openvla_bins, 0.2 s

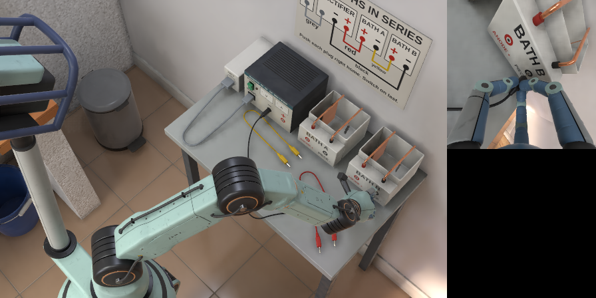R 425 146 1628, 54 -11 83, 84 12 -53, 6, tips 0 -14 145, 4 2 140, -12 7 145. Base. Camera 2391, -4 -51 -86

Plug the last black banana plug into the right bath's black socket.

131 125 129 128 128 128 0 128 134 124 120 123 122 136 123 121 128 128 128
